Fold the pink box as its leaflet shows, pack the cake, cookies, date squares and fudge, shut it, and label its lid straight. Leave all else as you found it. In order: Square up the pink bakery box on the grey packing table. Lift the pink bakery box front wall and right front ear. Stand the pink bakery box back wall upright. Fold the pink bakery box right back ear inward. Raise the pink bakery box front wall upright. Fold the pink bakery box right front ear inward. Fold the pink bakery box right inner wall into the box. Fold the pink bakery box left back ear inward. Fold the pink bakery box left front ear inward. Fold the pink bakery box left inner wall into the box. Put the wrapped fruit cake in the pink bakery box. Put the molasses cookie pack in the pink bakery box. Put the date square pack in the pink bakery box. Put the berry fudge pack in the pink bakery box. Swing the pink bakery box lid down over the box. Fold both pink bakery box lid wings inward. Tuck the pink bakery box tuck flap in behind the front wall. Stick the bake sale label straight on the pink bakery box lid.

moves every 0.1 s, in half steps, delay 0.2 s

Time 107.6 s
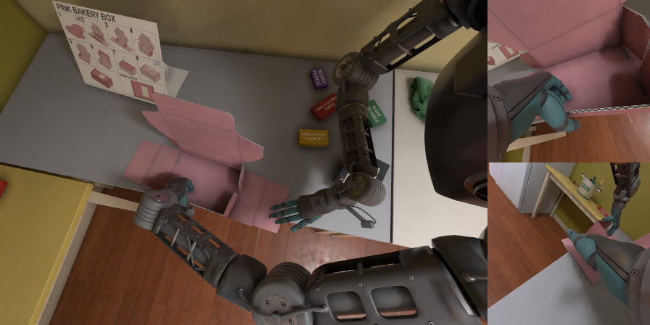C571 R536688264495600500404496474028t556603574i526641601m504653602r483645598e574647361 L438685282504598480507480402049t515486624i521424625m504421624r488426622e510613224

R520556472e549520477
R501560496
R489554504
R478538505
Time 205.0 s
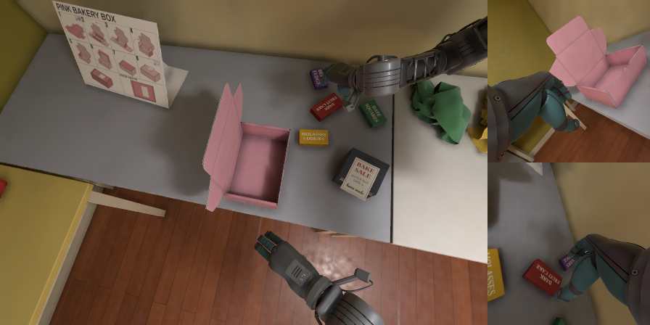C571 R561661363521597515443500582080t515499624i521594625m504594625r488595622e643639375 L508653245471593524571538440049t515485624i521421625m504421625r487421622e604592162

R501584506500502500500
R499584507
R499576504
R500566500
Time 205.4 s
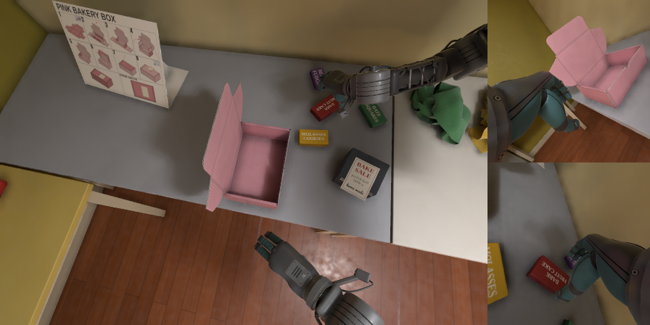C571 R561674364522596515444500583080t515499624i521594625m504594625r488595622e648640371 L508653245471593524571537440049t515485624i521421625m504421625r487421622e604592162

R500544500
hold
R500502500
R500500500500502500500
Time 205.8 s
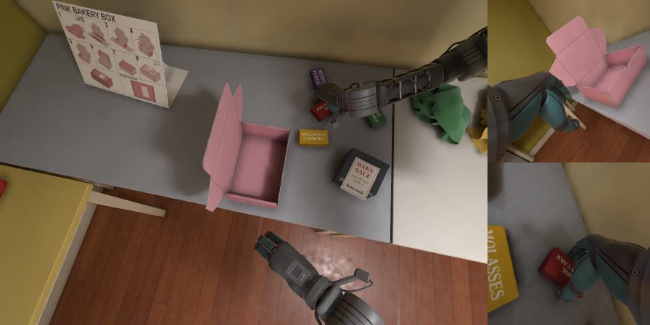C571 R561686365522597515444500583080t515499624i521594625m504594625r488595622e650640370 L508653245471593524571537440049t515485624i521421625m504421625r487421622e604592162

hold
R498498499500500500500t500502500i500498500m500499500r500499500
Rt500513500i500487500m500488500r500488500
R500500500
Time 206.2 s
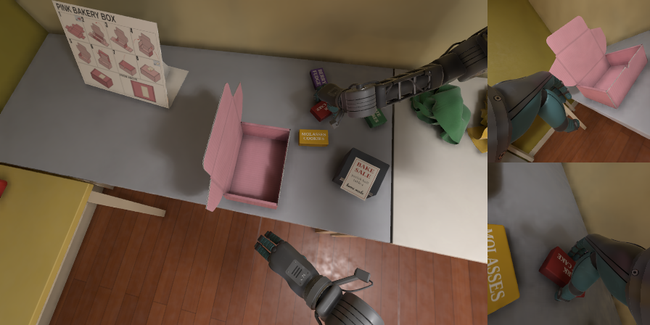C571 R561686365522597514445500583080t515499624i521594625m504594625r488595622e649640370 L508653245471593524571537440049t515485624i521421625m504421625r487421622e604592162

Rt500512500i500488500m500488500r500488500
Rt500511500i500490500m500488500r500488500
Rt500499500i500499500m500495500r500495500
Rt500503500i500499500m500501500r500499500
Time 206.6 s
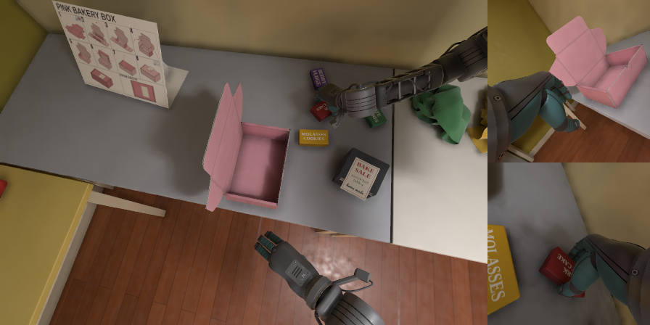C571 R561686365522597515445500583057t515511624i521582625m504583625r488583622e649640370 L508653245471593524571537440049t515485624i521421625m504421625r487421622e604592162

Rt500510499i500498499m501501499r500499500
Rt500517498i500493499m501499499r500499500
Rm500497499
Rt500516498i500491499m500494499
Ri500490499
hold
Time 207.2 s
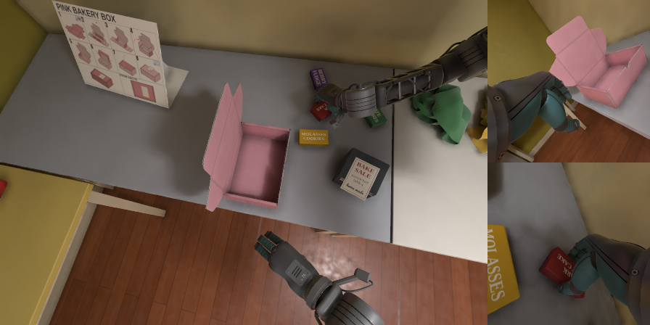C571 R561686365522597515445500583052t515513624i521580625m504581625r487580622e649640370 L508653245471593524571537440049t515485624i521421625m504421625r487421622e604592162

hold
R500470500
R500426500
R496398499500498500500e481498511
R494392495500494500500e470498512
R485410483500484500500
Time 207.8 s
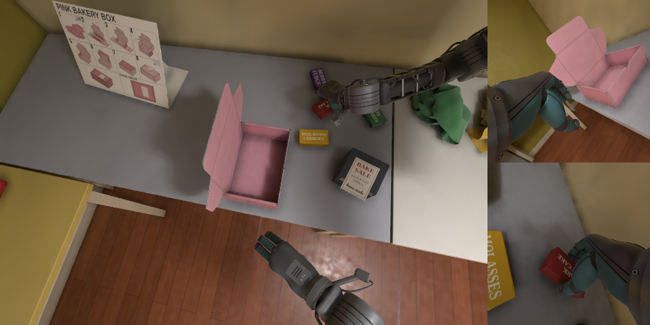C571 R561679364522597514444500583052t515513624i521579625m504580625r487580622e649640370 L508653245471593524571537440049t515485624i521421625m504421625r487421622e604592162

R475440470500472500500
R475468473501474498500e481500492
R489486489
hold
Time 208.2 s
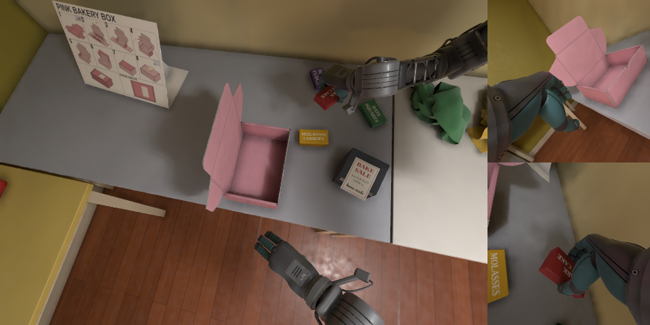C571 R557660361519597517435500576052t515513624i521579625m504580625r487580622e643640372 L508653245471593524571538440049t515485624i521421625m504421625r487421622e604592162

hold
R497500498499498502500
R484498482500484500500
R472496468500470500500
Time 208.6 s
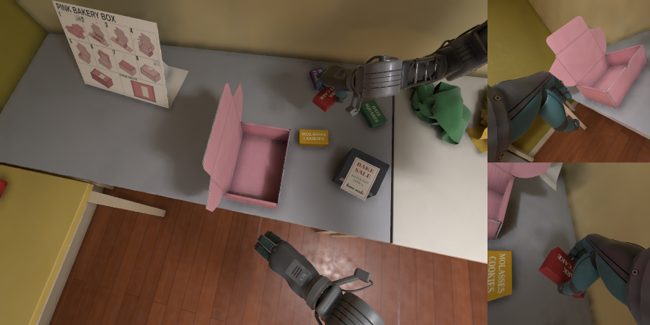C571 R556658359519597518431500572052t515513624i521579625m504580625r487580622e642640371 L508653245471593524571537440049t515485624i521421625m504421625r487421622e604592162

R467494461500464500500
R467498461500464500500
R466500463500462500500
R466500463500462500500
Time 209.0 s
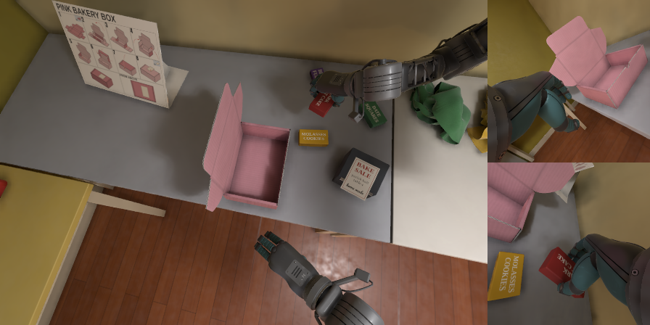C571 R550658353515596522417500555052t515513624i521579625m504580625r487580622e638639372 L508653245471593524571537440049t515485624i521421625m504421625r487421622e604592162

R467498461500464500500
R467498461499464502500
R467498461499462502500
R466498463500462500500
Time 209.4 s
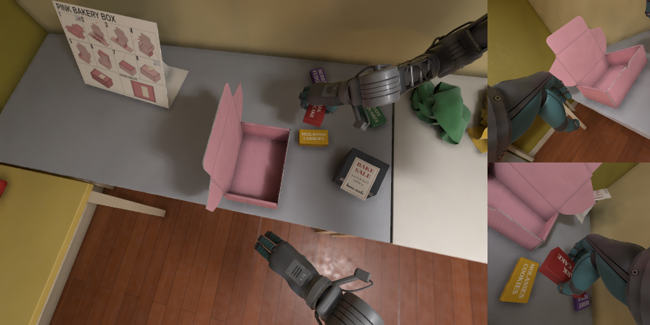C571 R542658344508596525405500530052t515513624i521579625m504580625r487580622e633638373 L508653245471593524571537440049t515485624i521421625m504421625r487421622e604592162

R465498460500464500500
R467500461500464500500r501497499
R467498461499464502500
R467498464499464502500e469488514
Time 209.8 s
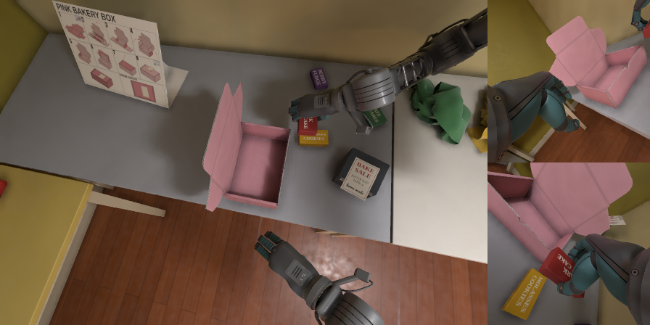C571 R535658337502596526400500506052t515513624i521579625m504580625r487580622e629637374 L508653245471593524571537440049t515485624i521421625m504421625r487421622e604592162

R466498463500462500500
R466498463500462500500
R467498461500464500500
R467500464500464500500
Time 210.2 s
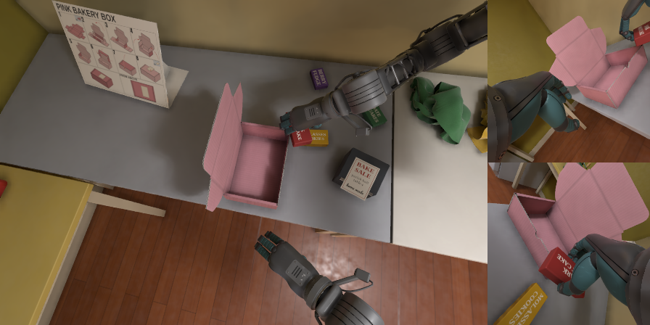C571 R528658329494596526403500477052t515513624i521579625m504580625r488580621e622635376 L508653245471593524571537440049t515485624i521421625m504421625r487421622e604592162

R466498466500462500500
R466498463499462502500
R467498461499464502500
R467500464500464500500
